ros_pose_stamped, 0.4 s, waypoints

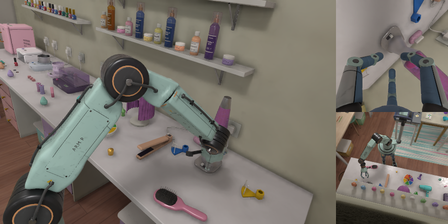R 450 -391 132, 65 -2 -76, 76 -5 65, 45, tips 0 -31 146, 26 16 147, -26 16 147. Base. Camera -310 -370 693, 86 22 -46, 30 -95 12
pose: {position: {x: 0.4496, y: -0.3915, z: 0.1317}, orientation: {x: 0.681, y: 0.645, z: 0.242, w: 0.247}}
gripper: {position: 0.0453}
thumb: {thumb_x: 0.0000, thumb_y: -0.0309, thumb_z: 0.1462}
index: {index_x: 0.0260, index_y: 0.0157, index_z: 0.1466}
middle: {middle_x: -0.0265, middle_y: 0.0155, middle_z: 0.1466}
base: {forward: 0.0000, left: 0.0000, turn_left: 0.000}

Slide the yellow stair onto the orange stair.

pose: {position: {x: 0.4499, y: -0.3907, z: 0.1319}, orientation: {x: 0.682, y: 0.645, z: 0.241, w: 0.247}}
gripper: {position: 0.0458}
index: {index_x: 0.0262, index_y: 0.0159, index_z: 0.1467}
middle: {middle_x: -0.0270, middle_y: 0.0161, middle_z: 0.1459}
base: {forward: -0.0014, left: -0.0553, turn_left: 0.028}
